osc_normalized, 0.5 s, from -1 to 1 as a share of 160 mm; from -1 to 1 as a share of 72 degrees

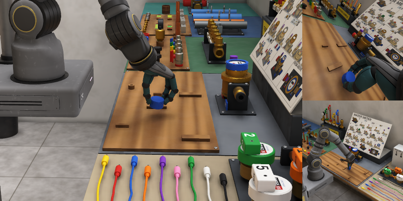R 370 -110 871, -11 15 -98, 92 40 -4, 26, tips 13 20 104, 20 57 105, 5 58 105. Base. Camera 389 -1261 1264, -3 95 -32, 100 3 0

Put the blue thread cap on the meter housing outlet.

[0.222, -0.048, 0.012, 0.189, 0.137, -0.146, 0.72, 0.000, 0.000, 0.000, 0.000, 0.000, 0.000, 0.000, 0.000, 0.000, 0.000, 0.000, 0.000]
